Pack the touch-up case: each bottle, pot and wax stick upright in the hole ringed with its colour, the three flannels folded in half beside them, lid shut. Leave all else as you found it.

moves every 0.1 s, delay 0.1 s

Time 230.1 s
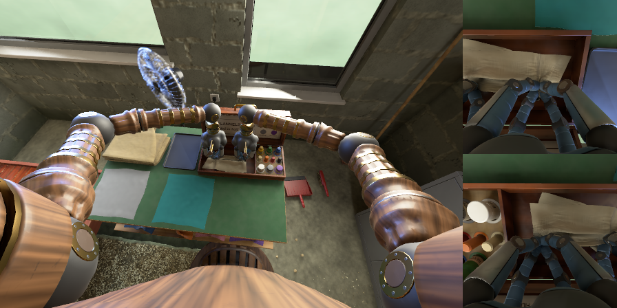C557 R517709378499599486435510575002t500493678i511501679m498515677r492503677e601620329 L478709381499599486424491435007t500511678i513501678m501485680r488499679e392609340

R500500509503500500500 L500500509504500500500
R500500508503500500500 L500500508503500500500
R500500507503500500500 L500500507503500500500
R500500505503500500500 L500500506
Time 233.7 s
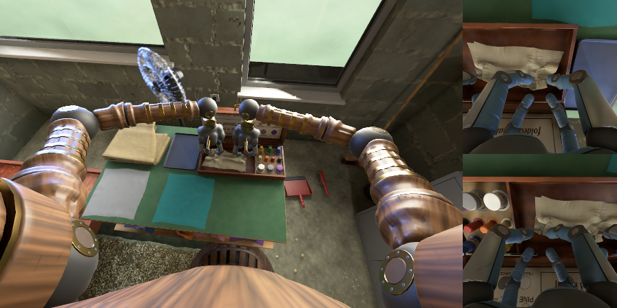C557 R517696381500600500435500576046t500467679i533500679m500533679r467500679e607614329 L476696384500600500425500434046t500533679i533500679m500467678r468500679e384600339

R499492499e499497502 L499492499
R499495499
hold
hold
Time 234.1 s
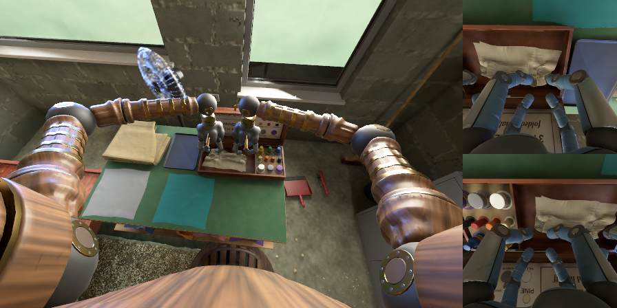C557 R517692380500600500435500576046t500467679i533500679m500533679r467500679e607612330 L476692383500600500425500434046t500533679i533500679m500467678r468500679e384598340

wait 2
R499500497500500501500 L499500498
R498501495500500502500 L499501496500500498500
R497501494 L500501495
R497501494501500501500 L499501495500500498500
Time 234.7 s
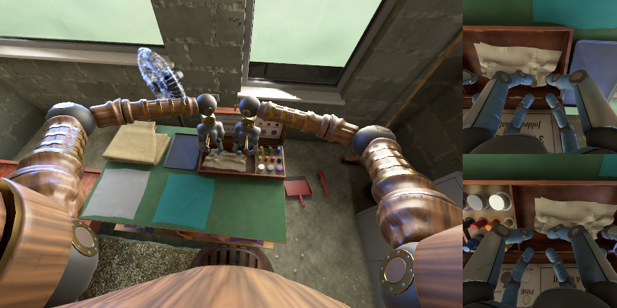C557 R517692380499600500435499576046t500467679i533500679m500533679r467500679e608613329 L476692383501600500425501434046t500533679i533500679m500467678r468500679e383599339

R497501494501500502500 L499502495
R497502494500500502500 L499502495500500498500
R497502495500500502500 L499502495
R497502495 L499502495500500498500
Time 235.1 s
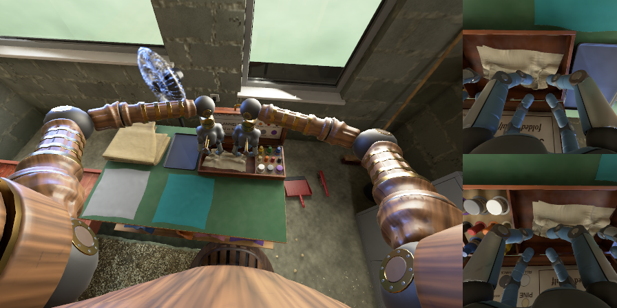C557 R516693377496600500435497576046t500467679i533500679m500533679r467500679e609615327 L476693381504600500425503434046t500533679i533500679m500467678r468500679e381600337

R498502494500500501500 L500502495500500498500
R498502494500500502500 L499503496500500498500
R497502494500500502500 L499503496500500498500
R497502494500500502500 L499503495500500498500
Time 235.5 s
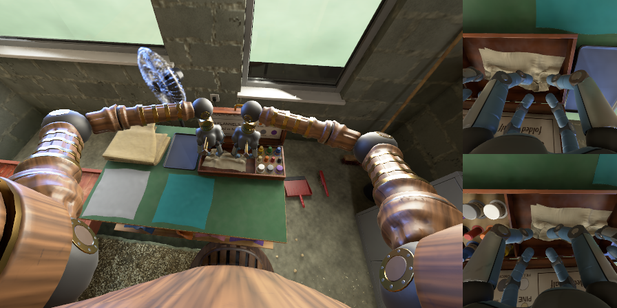C557 R515694376494600501435496576046t500467679i533500679m500533679r467500679e611616326 L476694380507600500425505434046t500533679i533500679m500467678r468500679e380602335

R497502495500500502500 L499502495500500498500
R498502495500500502500 L499502495500500498500
R498502495 L499503496500500498500
R498503495500500502500 L499503496500500498500
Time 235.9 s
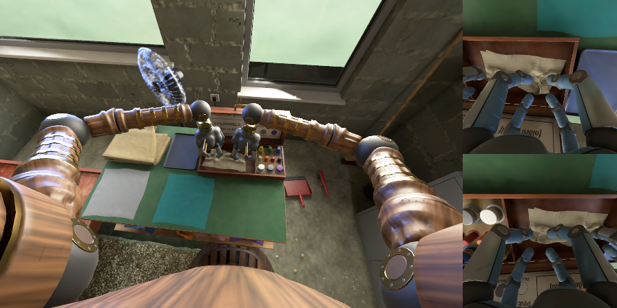C557 R514695374491600500435494576046t500467679i533500679m500533679r467500679e612618324 L476696378509600500425507434046t500533679i533500679m500467678r468500679e378604333

R498503495 L499503496500500498500
R498503495501500502500 L499503495500500498500
R497503495501500502500 L499503496500500498500
R498503495500500502500 L499504496500500497500
